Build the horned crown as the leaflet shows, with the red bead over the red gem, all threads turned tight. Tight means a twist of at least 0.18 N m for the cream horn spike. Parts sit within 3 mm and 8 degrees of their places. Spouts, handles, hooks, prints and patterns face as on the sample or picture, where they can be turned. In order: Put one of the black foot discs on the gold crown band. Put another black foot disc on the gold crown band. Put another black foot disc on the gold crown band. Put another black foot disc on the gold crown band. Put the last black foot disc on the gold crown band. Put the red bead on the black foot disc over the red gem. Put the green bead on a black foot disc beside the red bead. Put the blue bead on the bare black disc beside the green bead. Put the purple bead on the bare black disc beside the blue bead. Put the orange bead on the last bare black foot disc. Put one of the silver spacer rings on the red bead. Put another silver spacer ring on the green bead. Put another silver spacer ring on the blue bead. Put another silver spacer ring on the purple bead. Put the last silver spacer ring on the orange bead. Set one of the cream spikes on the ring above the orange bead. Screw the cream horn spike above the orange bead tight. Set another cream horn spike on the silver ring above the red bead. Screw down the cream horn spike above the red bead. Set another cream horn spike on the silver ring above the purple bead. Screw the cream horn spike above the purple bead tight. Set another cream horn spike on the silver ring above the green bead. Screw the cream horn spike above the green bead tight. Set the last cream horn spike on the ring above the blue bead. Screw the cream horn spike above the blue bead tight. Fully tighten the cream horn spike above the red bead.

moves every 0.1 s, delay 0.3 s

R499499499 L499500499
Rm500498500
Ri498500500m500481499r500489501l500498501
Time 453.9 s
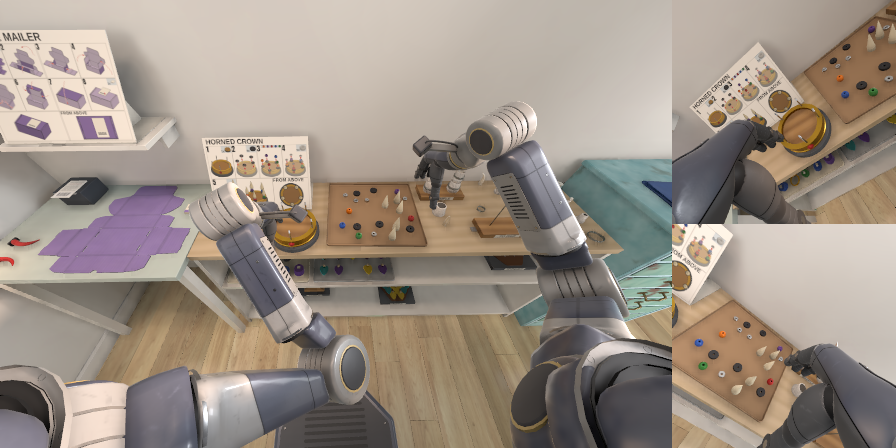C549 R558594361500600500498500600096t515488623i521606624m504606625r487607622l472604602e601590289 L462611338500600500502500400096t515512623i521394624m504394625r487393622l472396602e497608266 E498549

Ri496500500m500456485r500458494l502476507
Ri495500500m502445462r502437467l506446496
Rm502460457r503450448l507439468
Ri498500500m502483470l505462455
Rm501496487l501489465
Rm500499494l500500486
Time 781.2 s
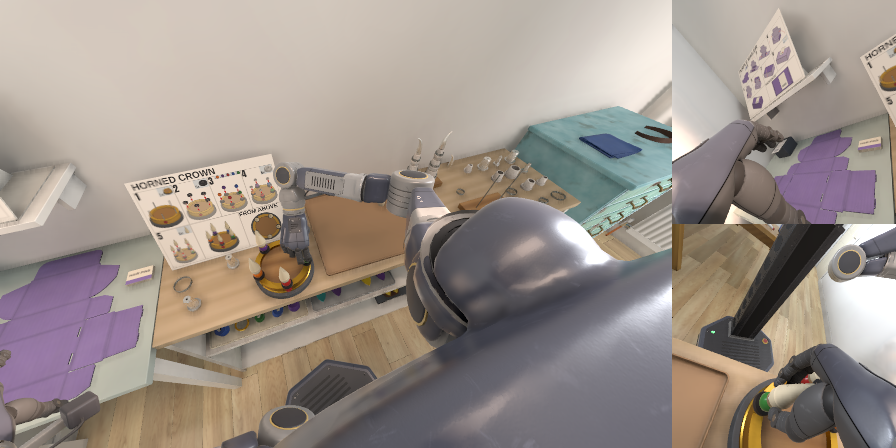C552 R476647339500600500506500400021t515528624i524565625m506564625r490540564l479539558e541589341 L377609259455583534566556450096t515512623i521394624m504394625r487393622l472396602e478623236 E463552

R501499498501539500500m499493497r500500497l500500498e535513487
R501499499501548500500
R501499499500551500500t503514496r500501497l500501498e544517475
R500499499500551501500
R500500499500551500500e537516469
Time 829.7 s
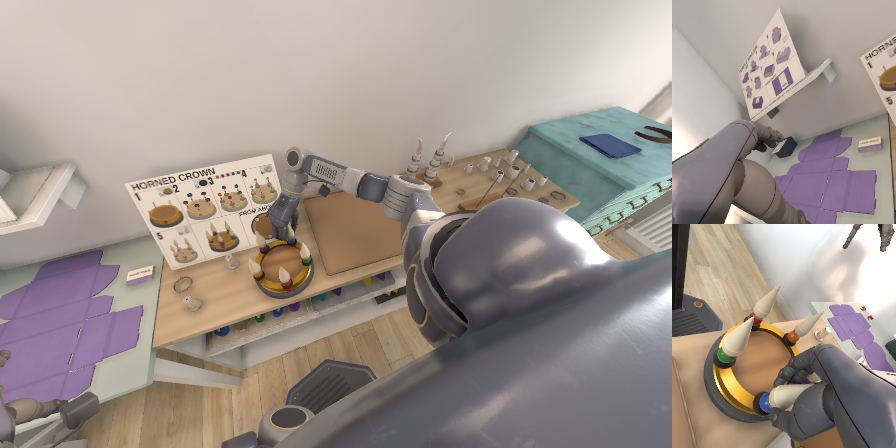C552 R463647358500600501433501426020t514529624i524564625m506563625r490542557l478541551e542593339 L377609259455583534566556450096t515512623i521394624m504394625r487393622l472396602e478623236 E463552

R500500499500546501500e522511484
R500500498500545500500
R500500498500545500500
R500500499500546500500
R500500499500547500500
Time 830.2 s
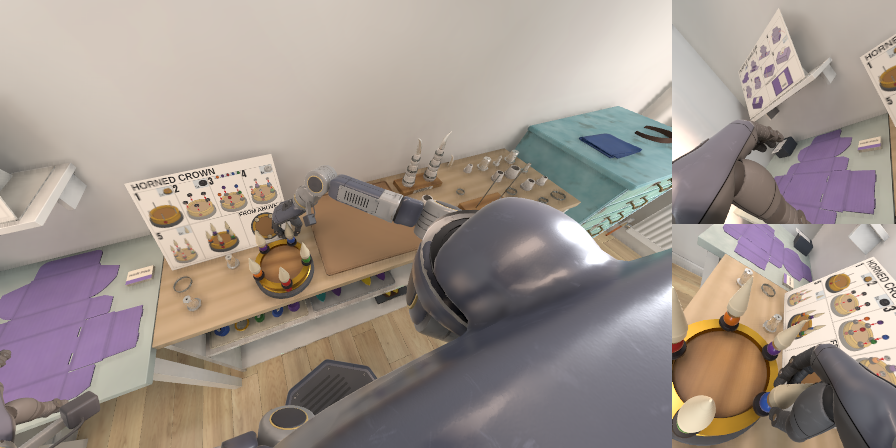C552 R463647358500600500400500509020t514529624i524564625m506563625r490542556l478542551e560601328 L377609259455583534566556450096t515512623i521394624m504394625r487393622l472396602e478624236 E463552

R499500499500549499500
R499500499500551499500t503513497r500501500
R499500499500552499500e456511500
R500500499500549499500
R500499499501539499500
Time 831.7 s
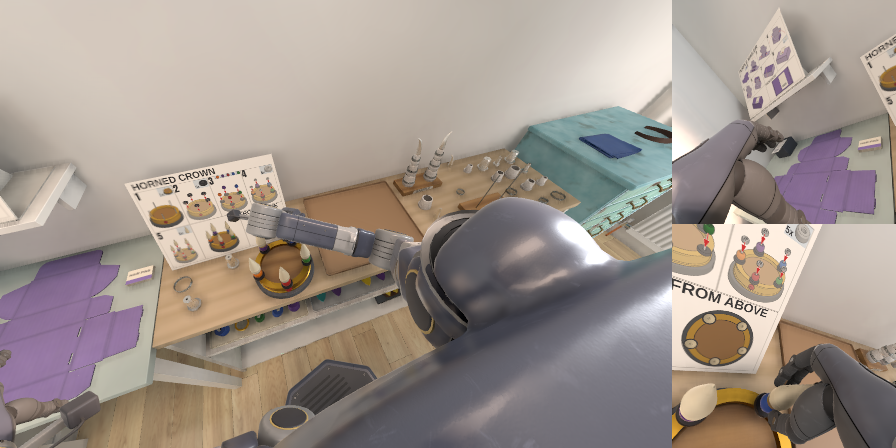C552 R463647358500600500521500598028t514524624i524568625m506567625r490543556l478542550e533616321 L377609259455583534566556450096t515512623i521394624m504394625r487393622l472396602e478623236 E463552

R501500500500475500500r500499504l501499503
R501500499500462500500e537499497
R501499499500453501500r500500502l500500502
R501499499500450501500t501500500r500500502e543489501
R500499499500449500500r500500502
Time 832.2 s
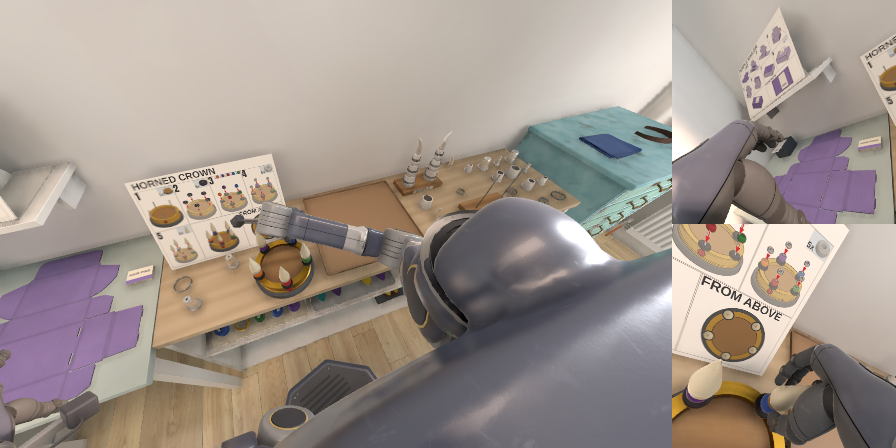C552 R463647358501600500494500600031t514524624i524569625m506569625r490541562l478539556e538616321 L377609259455583534566556450096t515512623i521394624m504394625r487393622l472396602e478624236 E463552

R500499499500451500500r500500502l501500502
R500499499499453501500r500500502
R501499500499454501500
R501498500500455501500
R499498500500455501500
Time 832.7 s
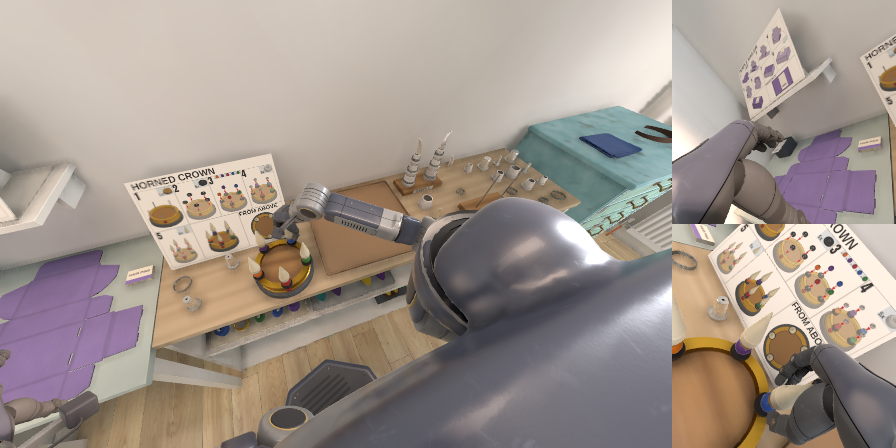C552 R463647357501600500416501555031t515523624i524569625m506569625r490541565l479539559e558609323 L377609259455583534566556450096t515512623i521394624m504394625r487393622l472396602e478624236 E463552

R499499499500454500500
R499499499500452500500
R499499499500450501500e462483520
R499498498500449501500
R500498498500449500500
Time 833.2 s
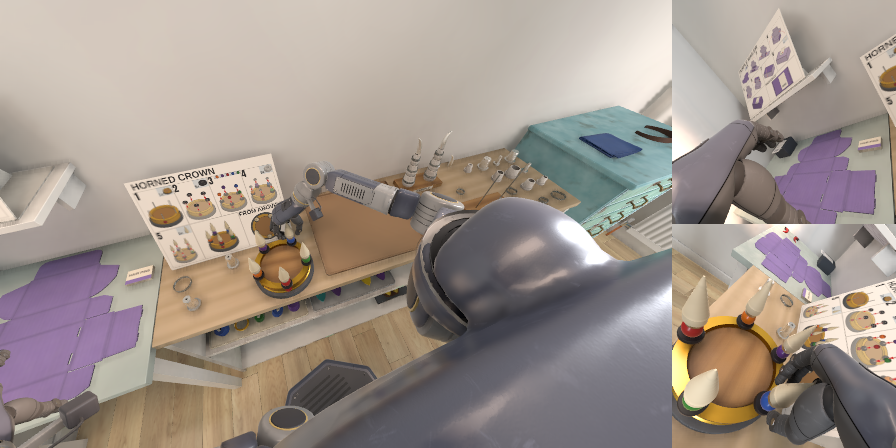C552 R463647358501600500404501472031t515523624i524569625m506569625r490541566l479539559e557598332 L377609259455583534566556450096t515512623i521394624m504394625r487393622l472396602e478624235 E463552

R500499498500455500500t500505500i500495500m500496500
R499499499500465500500
R500499499500478500500t500505500i500495500m500496500e474488503
R501499499501490500500t499500500i500497500m500496500
Ri500499500m500496501
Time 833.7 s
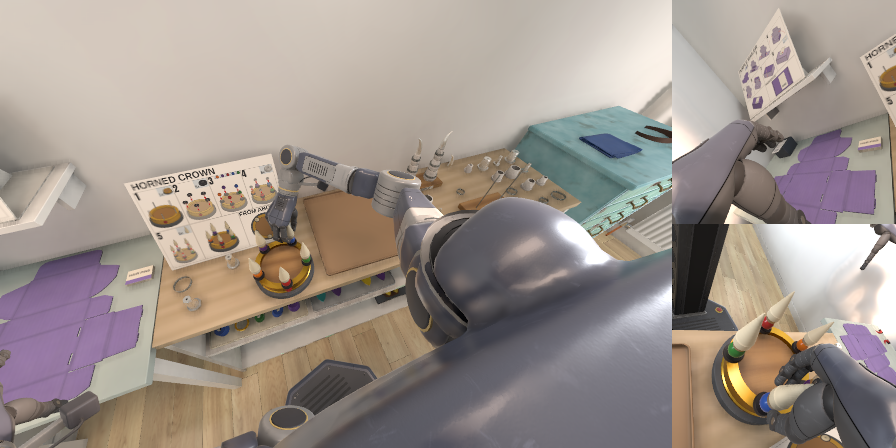C552 R463647357500600500462499408026t515526624i524567626m506567625r490541566l479539559e534589341 L377609259455583534566556450096t515512623i521394624m504394625r487393622l472396602e478624235 E463552

R501500499m500496500
Rt500505499i499496499m500499499
R501500500500506500500t501510498i499494498m500497498r500500498l500500498
R501500500500516500500t501512497i499493498r500500497
R501500499500529500500m500496498l501500497
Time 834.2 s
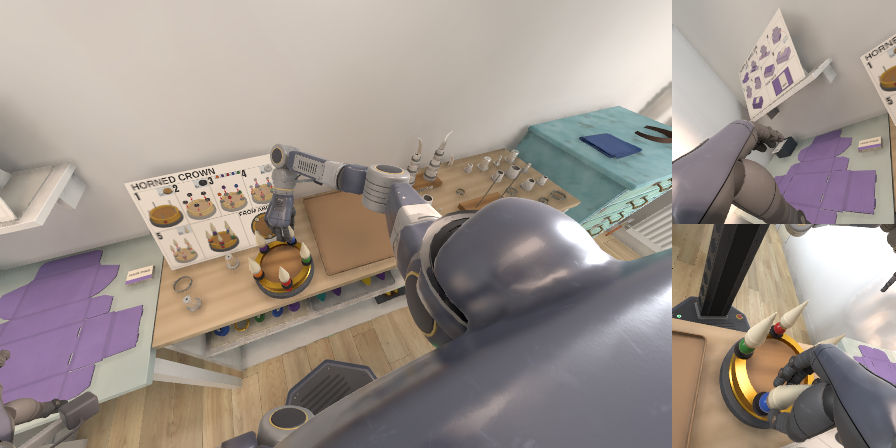C552 R463647357500600500476500403023t515526625i524565626m506563626r490541566l479539559e527586342 L377609259455583534566556450096t515512623i521394624m504394625r487393622l472396602e478624236 E463552

R501500499500542500500m500495498r500500497e543516492
R501500499500549500500t502511497i499493498r500500497l501501498
R501500499500551500500t503512497i499492498m500494498l500500498e547517483
R500500499500551500500t503513497i499491498r500500497l500500498
R500500499500550500500m499493498l500500498
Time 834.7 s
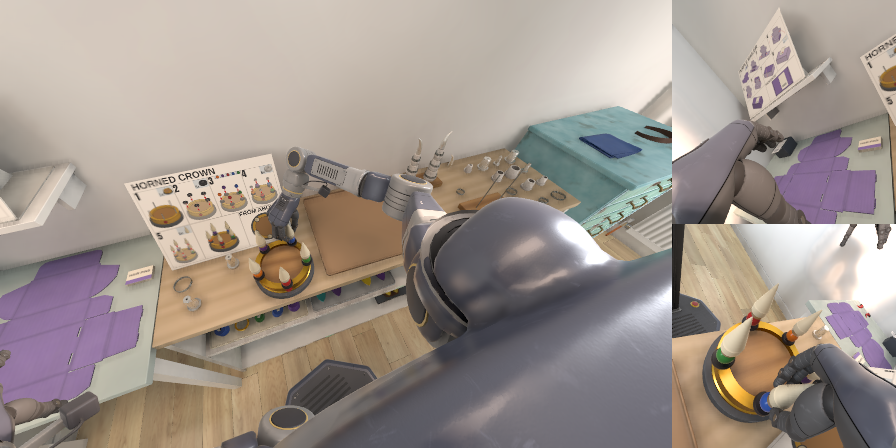C552 R463647358500600500431500427020t514529624i524564626m506564625r490541562l479539556e540591340 L377609259455583534566556450096t515512623i521394624m504394625r487393622l472396602e478624236 E463552

R500500498500548500500r500501497l500501498e523522477
R501500498500546500500l500501498
R500500499500545500500
R500500499500546500500t504514496r500501498l500501499
R500500499500547500500
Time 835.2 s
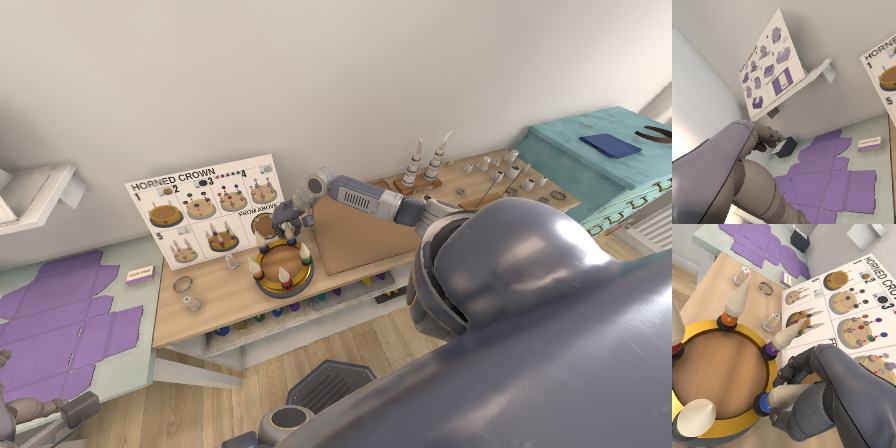C552 R463647358500600500401500512020t514529624i525564626m506563625r490541558l479540553e559601329 L377609259455583534566556450096t515512623i521394624m504394625r487393622l472396602e478623236 E463552

R500500499500549499500
R500500499500551499500
R499500499500551499500e457513499
R499500499500550499500i498492497m500496498r499501500
R500500498501542499500
